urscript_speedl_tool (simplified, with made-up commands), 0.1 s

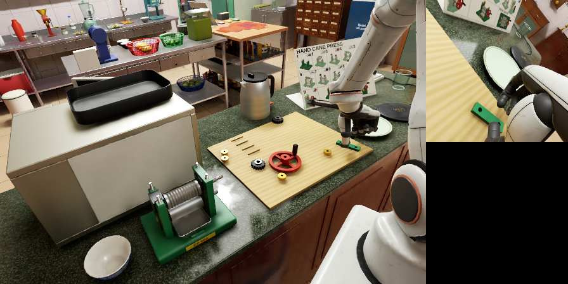R 470 591 804, 13 99 -8, 68 -3 73, 18, tips 24 39 155, 24 95 156, 9 62 106, -14 57 94, -30 56 85. Base. Camera 626, -5 56 83, 100 9 0

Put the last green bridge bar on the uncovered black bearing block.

speedl(in_tool([-0.003, 0.009, 0.041, 0.00, 0.00, 0.00]), a=5)
rq_move(221)
set_thumb([0.000, 0.000, 0.000])
set_index([0.000, 0.000, 0.000])
set_middle([0.000, 0.000, 0.000])
set_ring([0.000, 0.000, 0.000])
set_little([0.000, 0.000, 0.000])
set_base([0.000, 0.000, 0.00])
